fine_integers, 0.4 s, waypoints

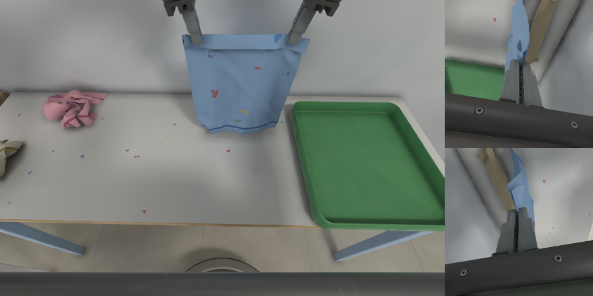R 575 -151 331, 6 21 -98, -100 3 -5, 2. L 578 55 330, 5 -20 -98, 100 -2 6, 2. Base. Head 0 55. Camera 122 0 566, 57 0 -82, 0 -100 0
57539,-15056,33125,-20655,21081,1630,231,57787,5476,32986,21159,20620,-1596,240,0,0,0,10,9588

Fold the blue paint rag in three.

57542,-15075,33136,-20653,21079,1620,311,57786,5495,32996,21158,20620,-1588,315,0,1,-1,20,9586
